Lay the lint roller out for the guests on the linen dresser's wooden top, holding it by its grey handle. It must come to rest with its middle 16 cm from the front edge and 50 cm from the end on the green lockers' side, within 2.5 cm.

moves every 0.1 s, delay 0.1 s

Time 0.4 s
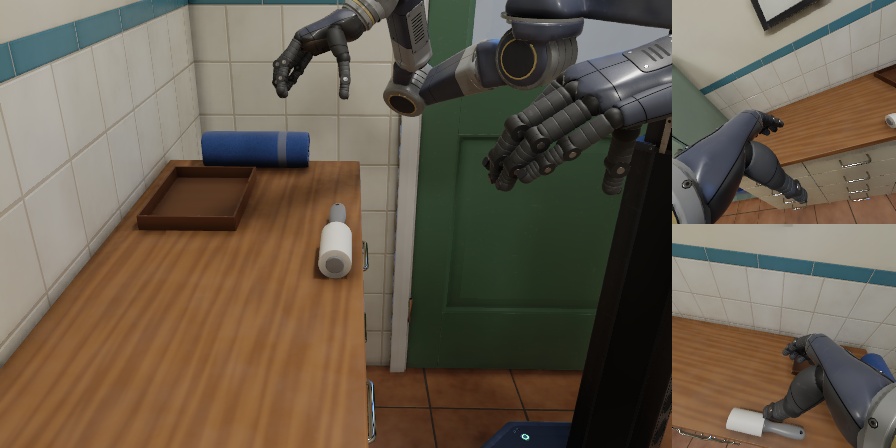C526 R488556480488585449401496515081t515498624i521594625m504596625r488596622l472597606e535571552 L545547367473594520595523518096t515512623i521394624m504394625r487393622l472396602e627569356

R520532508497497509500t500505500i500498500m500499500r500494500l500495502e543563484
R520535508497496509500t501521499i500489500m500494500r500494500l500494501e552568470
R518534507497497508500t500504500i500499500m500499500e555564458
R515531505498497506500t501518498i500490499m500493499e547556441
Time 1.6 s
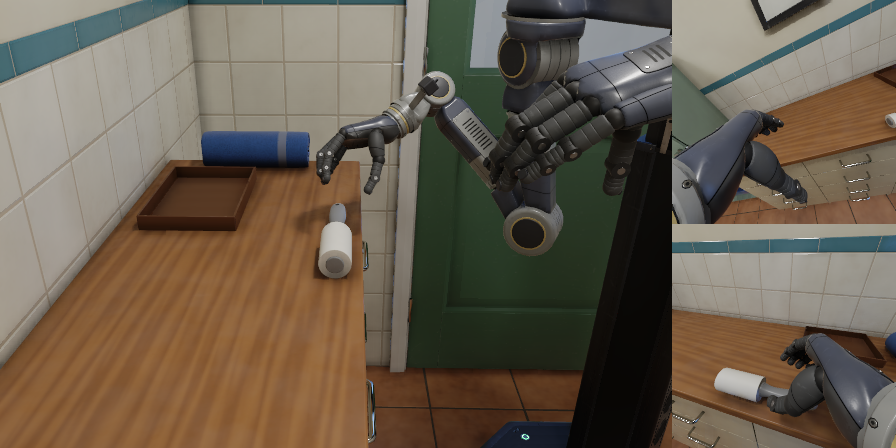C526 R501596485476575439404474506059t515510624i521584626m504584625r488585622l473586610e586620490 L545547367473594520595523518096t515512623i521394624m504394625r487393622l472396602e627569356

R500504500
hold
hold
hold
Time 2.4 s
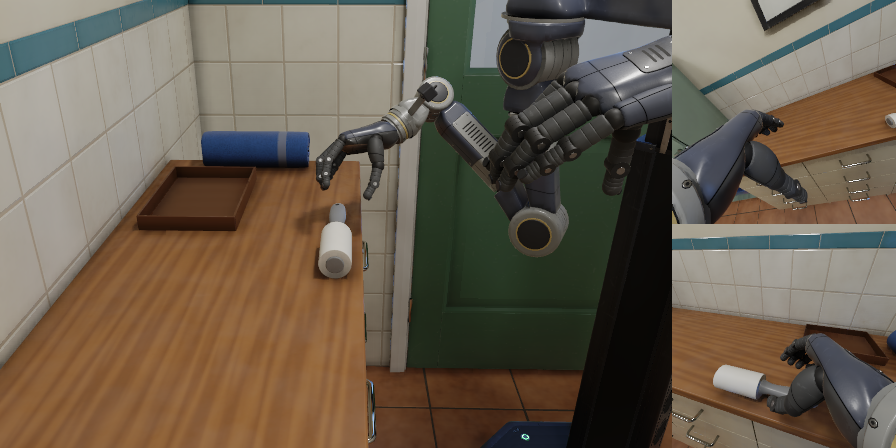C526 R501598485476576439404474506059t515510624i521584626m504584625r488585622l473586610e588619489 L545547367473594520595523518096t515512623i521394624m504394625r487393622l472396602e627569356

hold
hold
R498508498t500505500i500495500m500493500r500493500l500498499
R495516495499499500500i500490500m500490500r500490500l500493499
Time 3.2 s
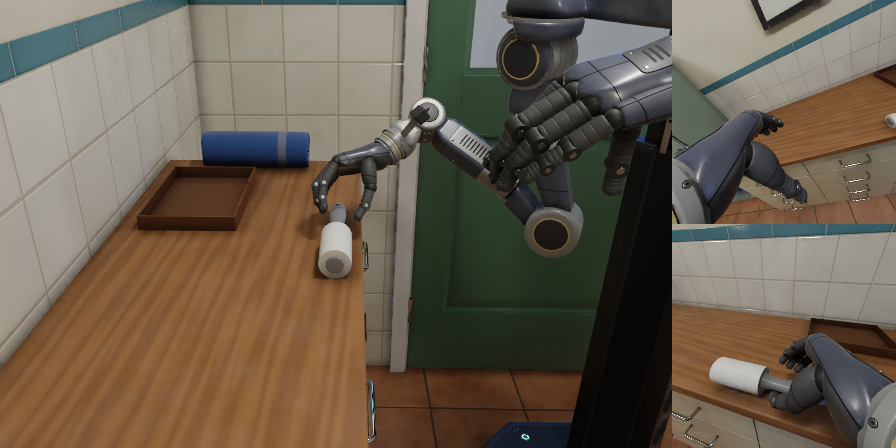C526 R498609481477575438403475505044t515516624i521576626m504576625r488576622l472578609e594618486 L545547367473594520595523518096t515512623i521394624m504394625r487393622l472396602e627569356

R497513497t501507499i500496499m500497499e507498497
R499508498t500502500i500500499m500499500
Ri500501500
R500500500m500501500
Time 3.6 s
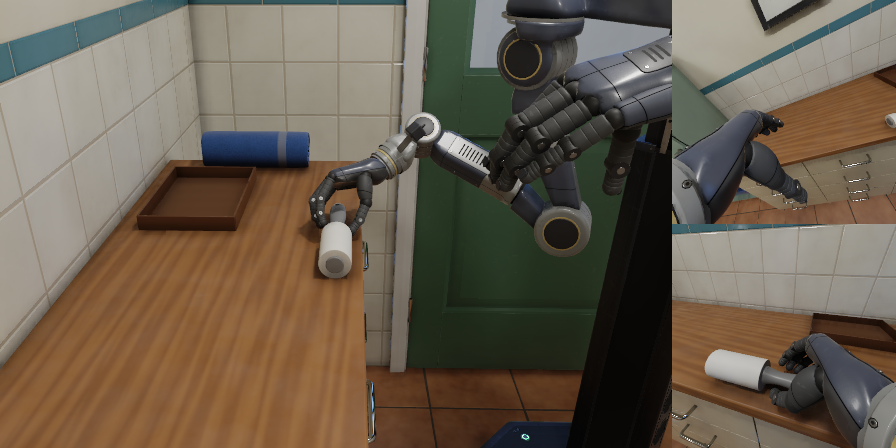C526 R497614480477575438403474505038t515520624i521573625m504573625r488575622l473577609e597617484 L545547367473594520595523518096t515512623i521394624m504394625r487393622l472396602e627569356

hold
hold
hold
R501500501t500505500i500494500m500496500r500495500l500496500
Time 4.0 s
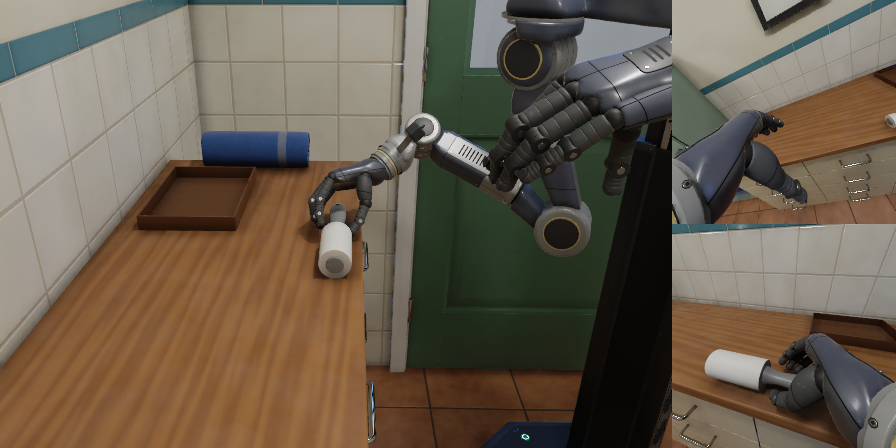C526 R497614480477575438403474505040t515519624i521575626m504574625r488575622l473577609e597617484 L545547367473594520595523518096t515512623i521394624m504394625r487393622l472396602e627569356

R501501502501500500500
Rt500505500i500494500m500496500r500495500l500496500
Rt500505500i500494500m500496500r500494500l500495500
Rt500504500i500494500m500496500r500495500l500495500
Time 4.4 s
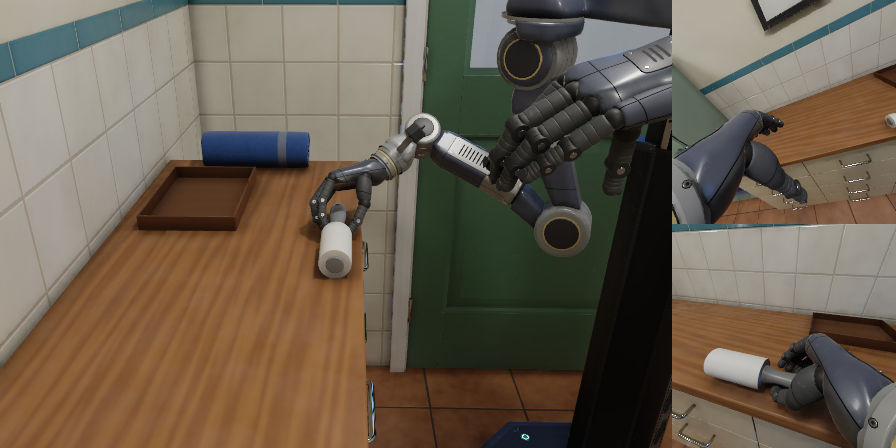C526 R497614480477576439403474505029t515524624i521568626m504570625r488569622l472573609e597617484 L545547367473594520595523518096t515512623i521394624m504394625r487393622l472396602e627569356

Rt500504500i500494500m500496500r500494500l500495500
Rt500505500i500494500m500496500r500494500l500495500
Rt500505500i500494500m500496501r500494500l500495500
Rt500500499i500499499m500496500r500494500l500494500
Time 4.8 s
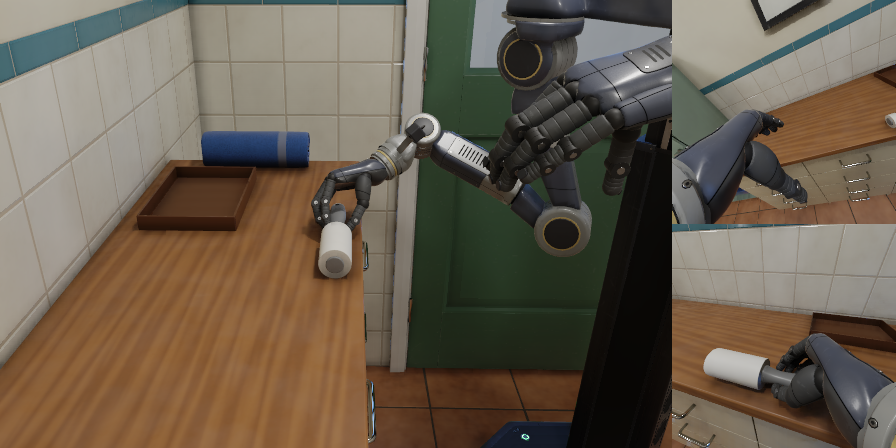C526 R497614480477576439403474505020t515528625i521562626m504564625r488561622l472566609e597617484 L545547367473594520595523518096t515512623i521394624m504394625r487393622l472396602e627569356

Rt500499499m500495500r500494500l500494500
Rm500494499r500500499l500494500
Rm500497500l500494500
Rt500510498i500496499m500500499r500498499l501498500
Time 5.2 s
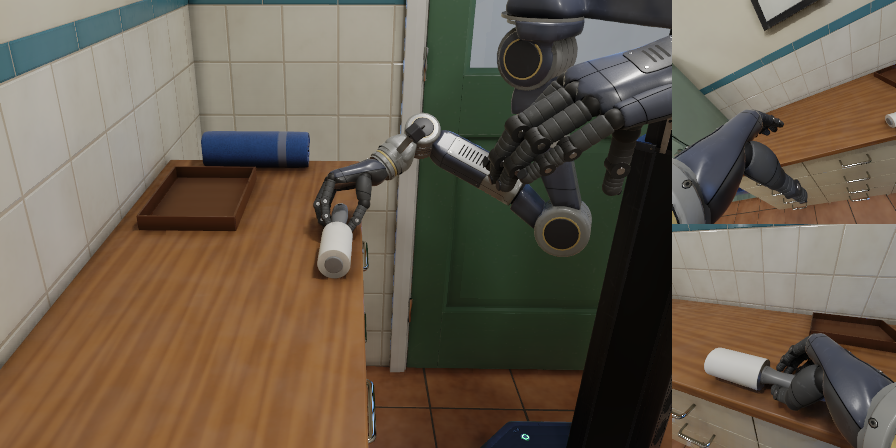C526 R497614480477576439403474505020t515526624i521561625m504560626r487557622l472558610e597617484 L545547367473594520595523518096t515512623i521394624m504394625r487393622l472396602e627569356

Rt501518496i500492498m500499499r500499500l501500500
R501499501t501522494i499490497m500496498r500498500
R501494500t501519494i499489496m500494497r500498499
R500488500t500519494i499487496m500493497l500497499
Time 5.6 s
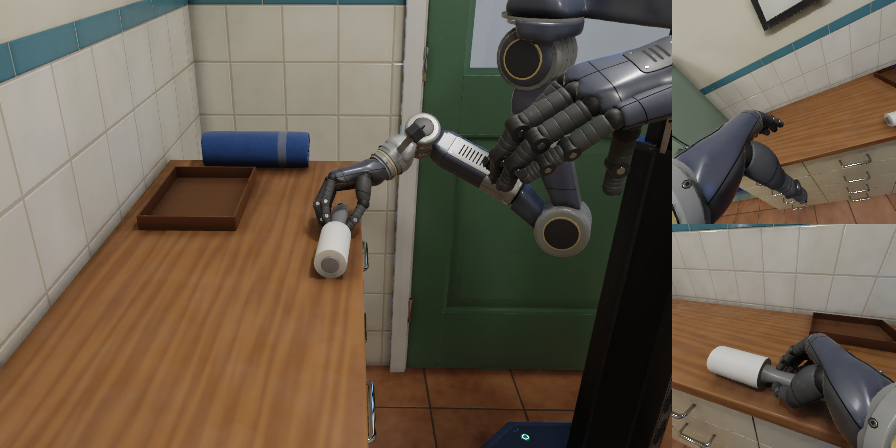C526 R497614480477576439403474505016t516530624i521561625m504561625r487557621l472558610e597617484 L545547367473594520595523518096t515512623i521394624m504394625r487393622l472396602e627569356

R500482498l500498499
R499477495
R498474491
R497475487
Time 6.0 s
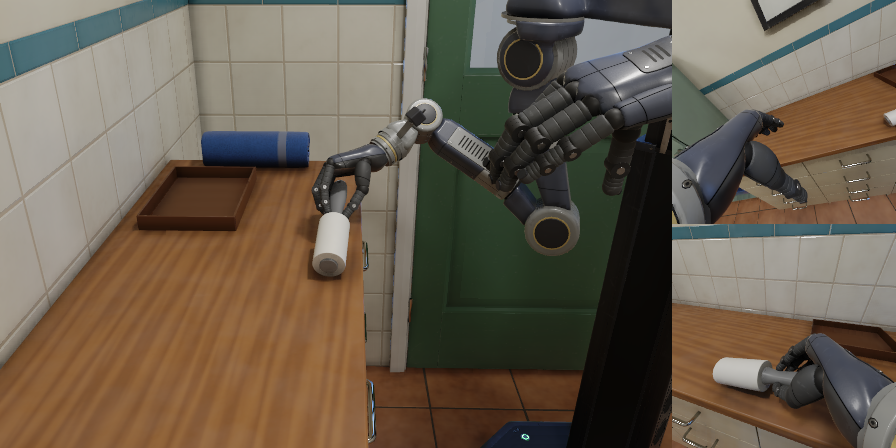C526 R496606478477576439403474505015t514530624i521561626m503560625r487555620l472556609e594618488 L545547367473594520595523518096t515512623i521394624m504394625r487393622l472396602e627569356

R497480487
R498487490
R500493495499500501500
hold
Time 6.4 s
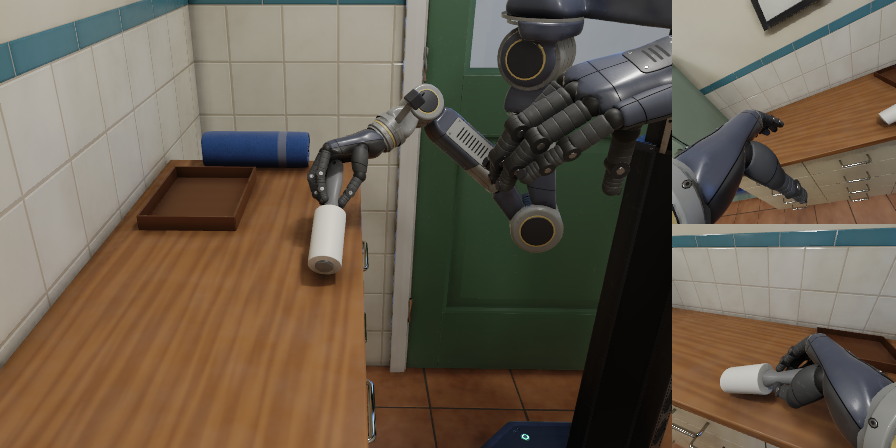C526 R495598473477576439403474505014t514531624i521560625m503560625r487555620l472556609e588620494 L545547367473594520595523518096t515512623i521394624m504394625r487393622l472396602e627569356

R501499501
hold
R500499500
R499498494
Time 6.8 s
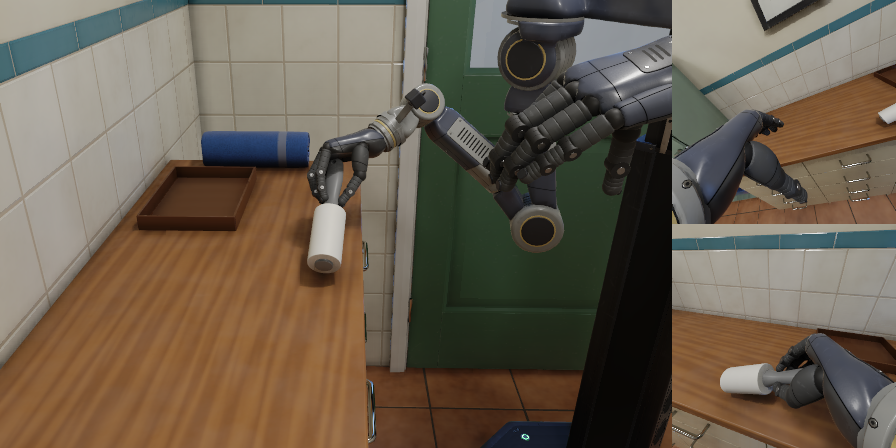C526 R495598473476575439404474505014t514531624i521559625m503560625r487555620l472556609e588620494 L545547367473594520595523518096t515512623i521394624m504394625r487393622l472396602e627569356

R497496486
R495493477499500500500
R492492469498500500500
R489491460497500500500t503517495
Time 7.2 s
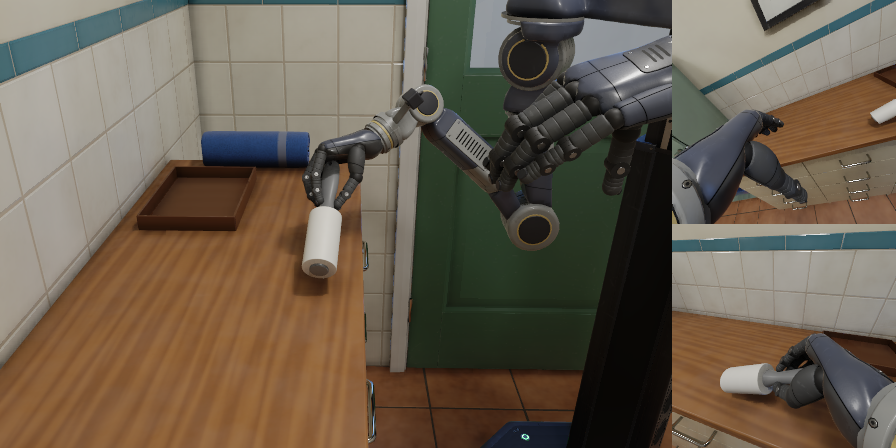C526 R493596465477575438404474505014t514531624i521559625m503560625r487555620l472556609e586620497 L545547367473594520595523518096t515512623i521394624m504394625r487393622l472396602e627569356

R488490454497500501500
R488491451496499501500
R487492450496499501500
R487493450496500500500e455493508
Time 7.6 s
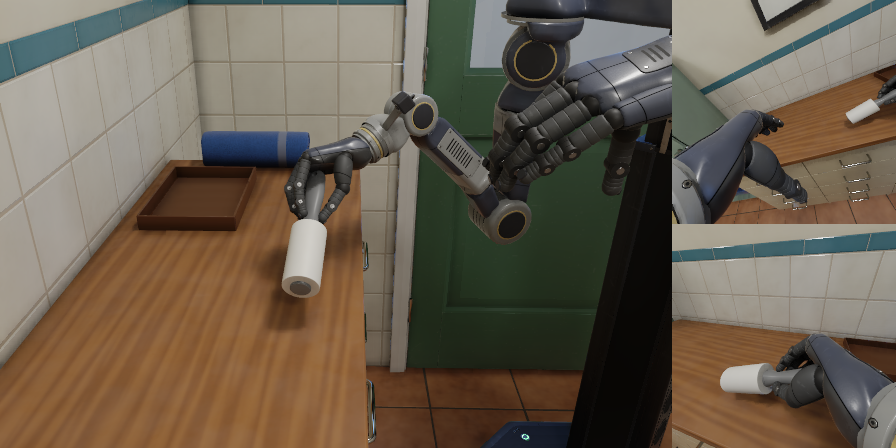C526 R488593447477573435404474505014t515531624i521560625m503560625r487555620l472556609e574620503 L545547367473594520595523518096t515512623i521394624m504394625r487393622l472396602e627569356

R487494450496500500500
R486495450497500501500
R487496450497499501500
R487497450
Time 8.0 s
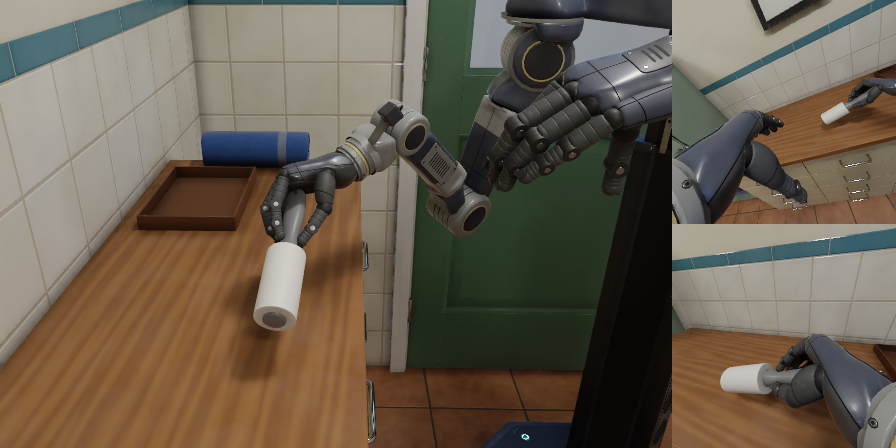C526 R481591424477570432404474506014t515531624i521560625m503560625r487555620l472556609e554616504 L545547367473594520595523518096t515512623i521394624m504394625r487393622l472396602e627569356

R486499450497500500500
R486500450e469482477
R487503450498500500500e473481475
R487506451498499501500e479482472
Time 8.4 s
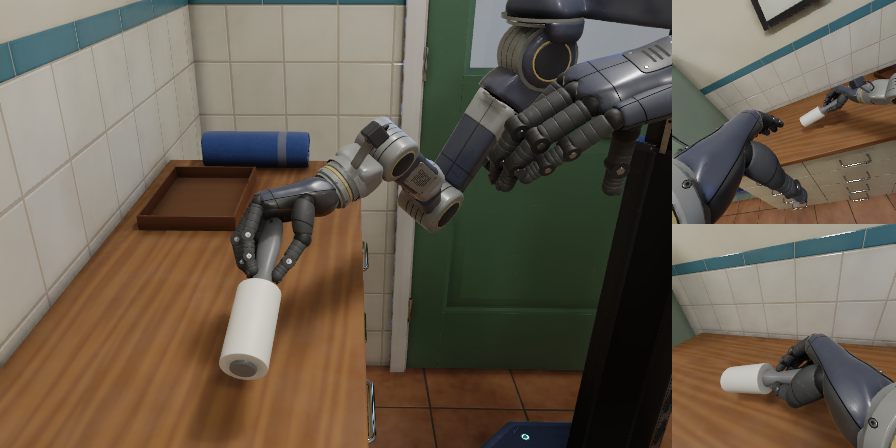C526 R474591398478567429404474506014t515531624i521560625m503560625r487555620l472556609e540609494 L545547367473594520595523518096t515512623i521394624m504394625r487393622l472396602e627569356

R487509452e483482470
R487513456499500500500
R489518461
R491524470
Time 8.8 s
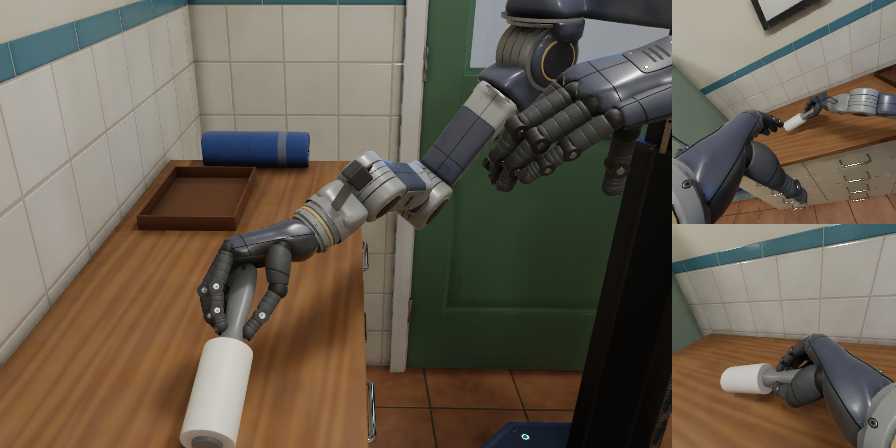C526 R469596376479566428404474505014t515531624i521560625m503560625r487555620l472556609e532601482 L545547367473594520595523518096t515512623i521394624m504394625r487393622l472396602e627569356

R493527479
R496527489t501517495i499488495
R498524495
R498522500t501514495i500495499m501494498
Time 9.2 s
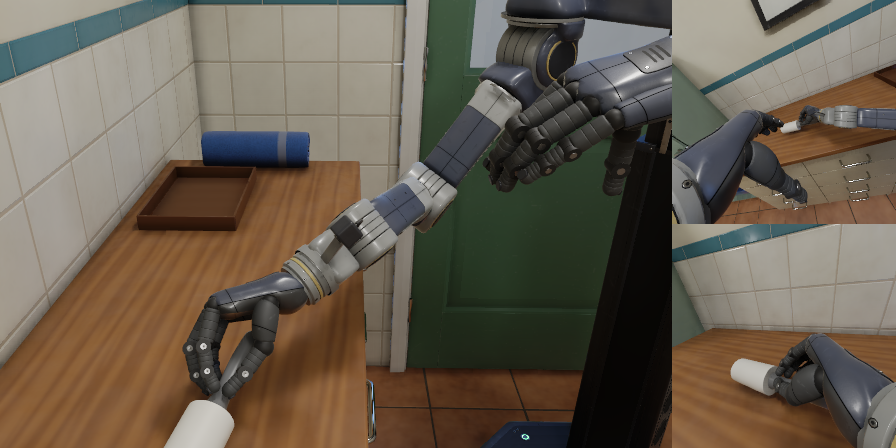C526 R466607367478566428404474505000t516541622i520551622m504556623r487555621l472556609e532599474 L545547367473594520595523518096t515512623i521394624m504394625r487393622l472396602e627569356

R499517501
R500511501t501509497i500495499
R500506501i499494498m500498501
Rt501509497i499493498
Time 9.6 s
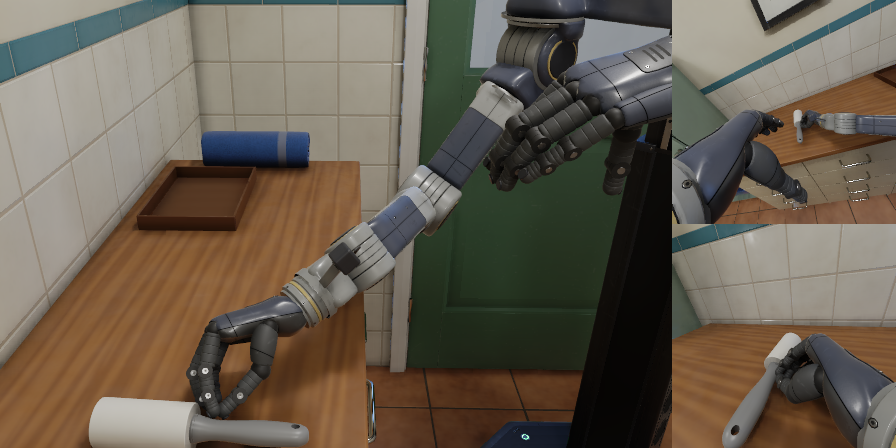C526 R466614367478566428404474505000t516543621i521553624m504553623r487555620l472556609e534600474 L545547367473594520595523518096t515512623i521394624m504394625r487393622l472396602e627569356

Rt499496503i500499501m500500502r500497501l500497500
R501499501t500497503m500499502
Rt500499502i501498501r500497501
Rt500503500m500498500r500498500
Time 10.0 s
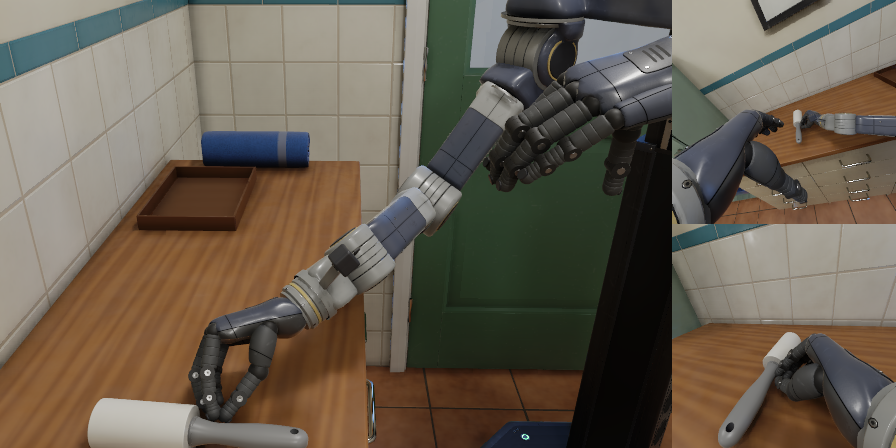C526 R466614367478566428404474505000t515540624i521553625m504552625r487553621l472554609e534600474 L545547367473594520595523518096t515512623i521394624m504394625r487393622l472396602e627569356

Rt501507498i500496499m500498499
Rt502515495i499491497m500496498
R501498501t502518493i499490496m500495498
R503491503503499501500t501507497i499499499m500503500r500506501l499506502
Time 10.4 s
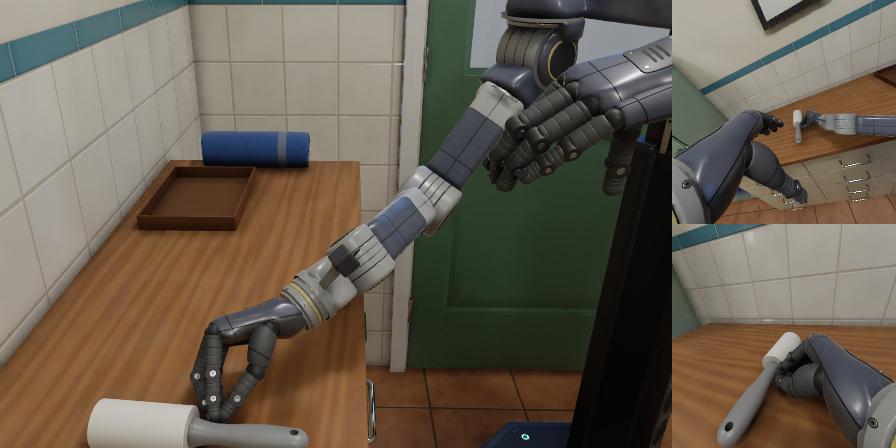C526 R466614367478566428404474505000t515543624i521552626m504550625r487551621l472553609e534600474 L545547367473594520595523518096t515512623i521394624m504394625r487393622l472396602e627569356

R506484505507497503500t501486501i500517502m500516502r499520502l498517502
R507481504510495505500t500468501i500527500m499528502r500529500l499525501
R507483503514494506500t500469501i500525499m500526500r501522499l501522499
R506485501518492509500i500516498m500516498r501513499l501513499
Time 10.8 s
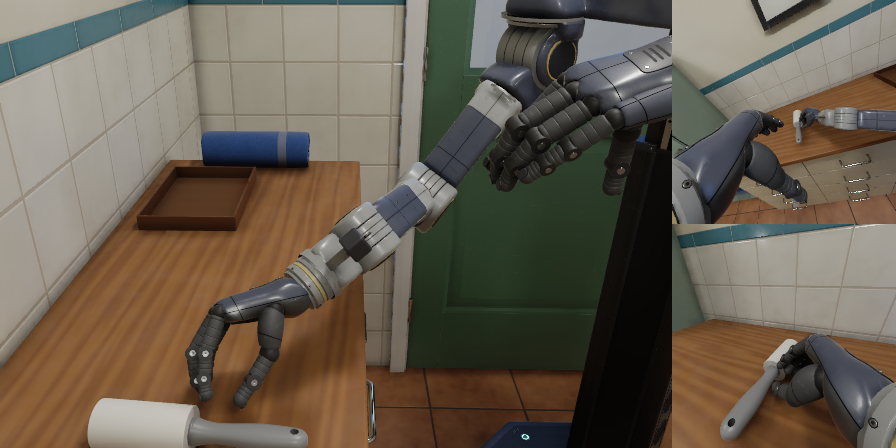C526 R468608368478573435405469497033t515524625i522572627m504571627r487575623l470574611e532599474 L545547367473594520595523518096t515512623i521394624m504394625r487393622l472396602e627569356

R506487499521490511500l502507499
R506489498522488512500i500502500
R506491498521488513500m500501500e486482497
R506493498520488515500e487484498
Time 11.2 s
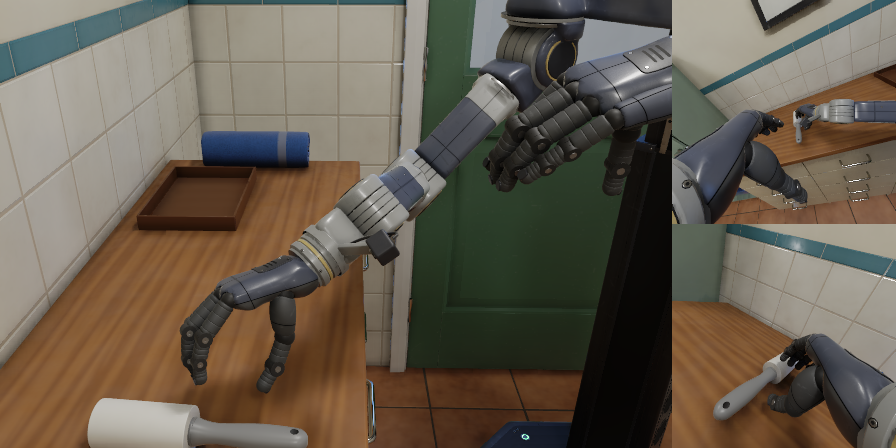C526 R470603368473586457414458470055t515512624i521582626m504582625r488583622l473584610e527593473 L545547367473594520595523518096t515512623i521394624m504394625r487393622l472396602e627569356

R506494498519487515500
R506495497518486515500
R505496497516485516500
R505498498515484517500
